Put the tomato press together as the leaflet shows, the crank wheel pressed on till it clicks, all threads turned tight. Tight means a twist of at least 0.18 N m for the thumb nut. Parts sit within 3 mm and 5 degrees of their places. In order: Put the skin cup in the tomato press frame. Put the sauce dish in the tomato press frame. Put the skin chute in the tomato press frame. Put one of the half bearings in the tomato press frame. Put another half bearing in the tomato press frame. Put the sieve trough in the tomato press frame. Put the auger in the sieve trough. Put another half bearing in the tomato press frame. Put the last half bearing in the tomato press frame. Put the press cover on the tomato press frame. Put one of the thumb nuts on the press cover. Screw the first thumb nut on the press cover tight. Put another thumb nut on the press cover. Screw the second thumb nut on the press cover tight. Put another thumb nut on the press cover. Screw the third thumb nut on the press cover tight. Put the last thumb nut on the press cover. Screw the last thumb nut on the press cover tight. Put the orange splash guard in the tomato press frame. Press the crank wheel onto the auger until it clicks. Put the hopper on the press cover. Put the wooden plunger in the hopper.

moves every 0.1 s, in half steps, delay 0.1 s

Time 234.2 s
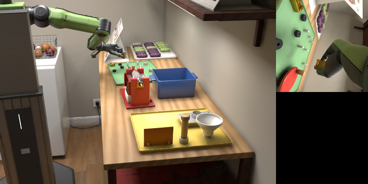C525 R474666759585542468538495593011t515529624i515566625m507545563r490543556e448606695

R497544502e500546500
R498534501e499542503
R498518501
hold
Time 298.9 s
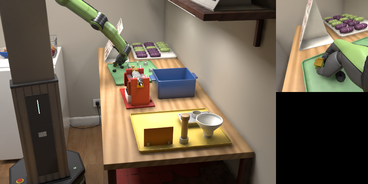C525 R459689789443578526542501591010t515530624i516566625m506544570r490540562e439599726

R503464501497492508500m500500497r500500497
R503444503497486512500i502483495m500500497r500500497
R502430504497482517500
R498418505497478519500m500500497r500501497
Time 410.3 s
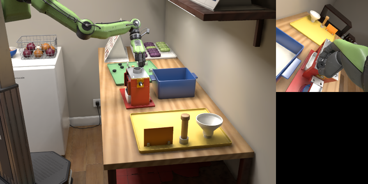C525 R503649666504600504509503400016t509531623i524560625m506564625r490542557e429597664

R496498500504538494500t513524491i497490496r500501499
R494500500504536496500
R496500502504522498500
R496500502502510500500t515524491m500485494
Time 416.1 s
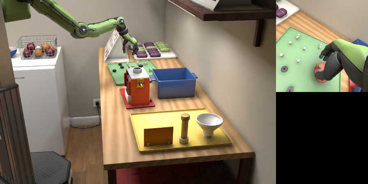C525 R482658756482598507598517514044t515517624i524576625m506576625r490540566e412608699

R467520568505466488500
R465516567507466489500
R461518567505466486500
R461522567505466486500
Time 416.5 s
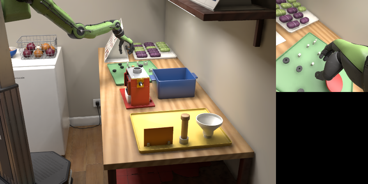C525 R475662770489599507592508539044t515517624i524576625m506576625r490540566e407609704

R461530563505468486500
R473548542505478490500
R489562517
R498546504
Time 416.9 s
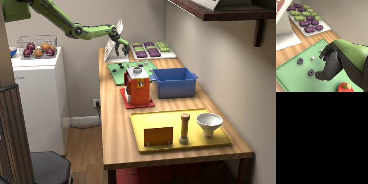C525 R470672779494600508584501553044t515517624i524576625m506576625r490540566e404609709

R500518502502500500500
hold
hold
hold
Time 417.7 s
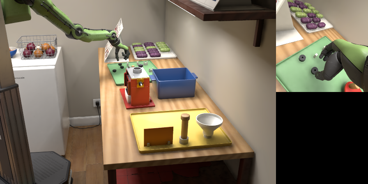C525 R470679779494599508585500553044t515517624i524576625m506576625r490540566e404613709

R500534502e500540500
R500520500e500528498
hold
hold
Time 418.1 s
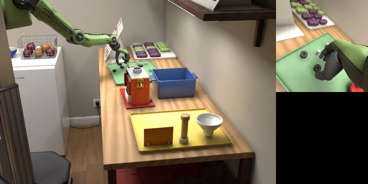C525 R470684779494599508585500553044t515517624i524576625m506576625r490540566e404619709

hold
hold
R500518502
R500534502
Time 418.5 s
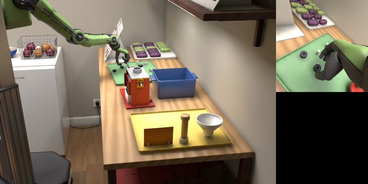C525 R470685779494599509585500553044t515517624i524576625m506576625r490540566e404618710

R500538502500498500500
R500528500
R498516500
hold
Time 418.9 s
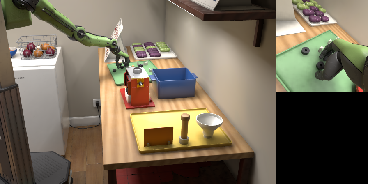C525 R470691779494599508584500554044t515517624i524576625m506576625r490540566e406614713

hold
hold
Rt500506500i500496500m500495500
hold
Ri500496500m500495500
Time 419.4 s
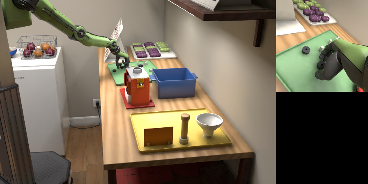C525 R470691779494599509584500554037t515521624i524573625m506572625r490540566e406614713

Rt500504500i500496500m500495500
Rt500503500i500496500m500495500
Rt500503500i500496500m500495500
Rt500503500i500496500m500495500
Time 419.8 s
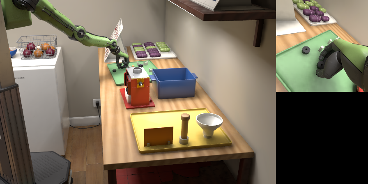C525 R470691779494599509584500554028t515525624i524569625m506567625r490540566e406614713

Rt500503500i500496500m500495500
Rt500503500i500496500m500495500
Rt500499500i500496500m500499500
Ri500496500
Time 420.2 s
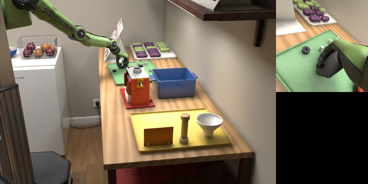C525 R470691779494599509584500554022t515526624i524564625m506563626r490540566e406614713

Ri500496500
Ri500496500
Ri500496500
Ri500495500
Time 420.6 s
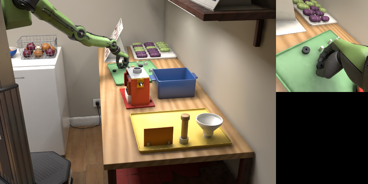C525 R470691779494599509584500554022t515525624i524560625m506563626r490540566e406614713

Rt501507499i499499499m500497499
Rt501511498i499498499m500495498r500500497
Rt501511498
R500492500t501510498i499495498m500495498r500500497
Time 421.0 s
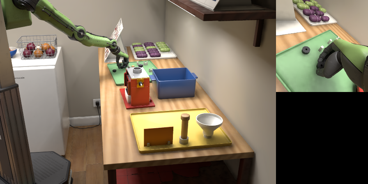C525 R470691779494599508584500554019t515527624i524560625m507562625r490540563e406614713

R502476500t501512497i499493498m499494498r500500497
R508460495500502500500t501514496m499493497
R517448485498506500500i499493498r500500497
R532444470498512502500m500492498r500500497
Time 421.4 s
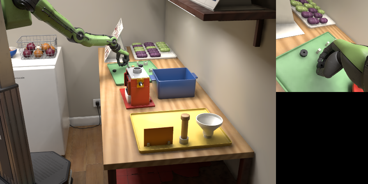C525 R473682777495600508586501552018t515528624i524559625m506562625r490540560e405618709

R549440458496518504500
R558438448494522506500r500501497
R559434442494524506500
R555432440496526504500
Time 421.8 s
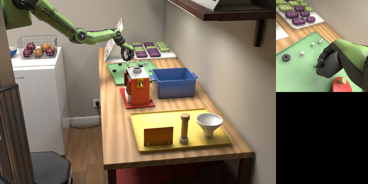C525 R483671768493600505592505539018t515528624i524559625m506562626r490541557e411616704

R551432440496526504500t500514497r500501499
R547430437496526504500
R543428437496526504500
R537426435496526504500
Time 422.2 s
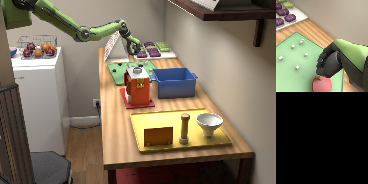C525 R493656755491599504598508520018t515527624i524559625m506562626r490542556e417612699

R533424434496526504500
R529424432496526504500
R523424432496528502500
R519424431498528502500
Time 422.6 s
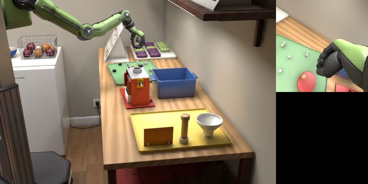C525 R499640741490599504599510500018t515527624i524559625m506562626r490542556e423608693

R515424431498528502500t501516495i498492497m499491495r500501499
R509426433498528502500t501518495m499490495
R505434438498526502500t501520494i498491497
R501452456498518502500
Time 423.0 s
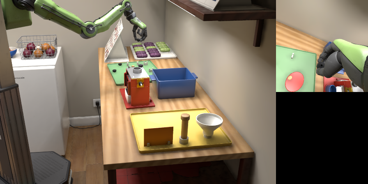C525 R501625727490599505597511480018t515527624i523559625m506561625r490543555e428604688

R500478478t501517495i499492497m500492496
R498496494500502500500t501514496i499494498m500493497
hold
R500500500500500500500t500514496
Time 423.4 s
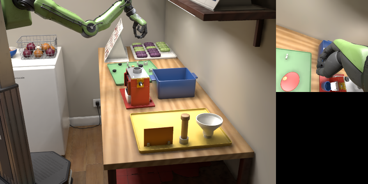C525 R501622725490599505597511476018t515527624i523559625m506561625r490543555e429603686

R500500500
B500500499
B500500489
B500500471
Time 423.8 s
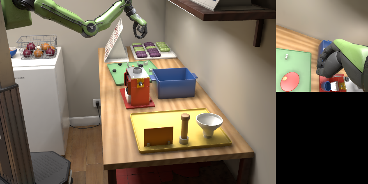C525 R502622721490599505596511475018t515527624i523559625m506561625r490543555e429603685

R500500496 B500500453
B500500443
B500500443
B500500452
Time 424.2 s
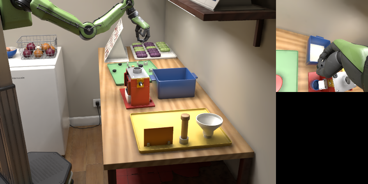C525 R506622690491599506591511460018t515527624i523559625m506561625r490543555e428603668

B500500471
hold
R499500506
hold
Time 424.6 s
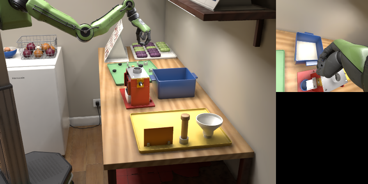C525 R506622684491599507589511457018t515527624i523559625m506561625r490543555e427603662

hold
hold
hold
hold
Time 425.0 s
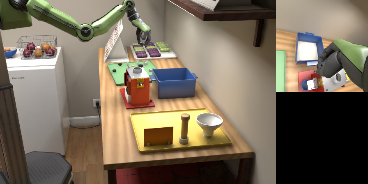C525 R506622684491599507590511457018t515527624i523559625m506561625r490543555e427603662

hold
R505514475500512500500
R507530449500526500500
R509538430500532500500
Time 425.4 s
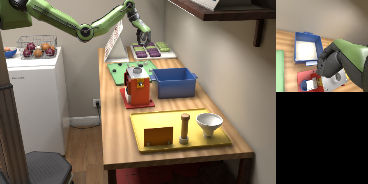C525 R507626678492599508584511447018t515527624i523559625m506561625r490543555e427603660

R510538426500534498500
R508536426499534496500
R506534427499534496500
R504532423497534494500
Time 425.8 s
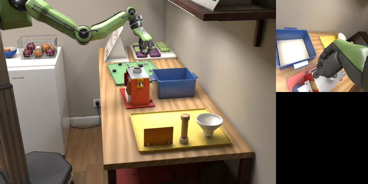C525 R509634662496599509568510428018t515527624i523559625m506561625r490543555e426604652

R502530421497534494500
R499526417497534494500
R499524417497534492500
R497522418497534492500
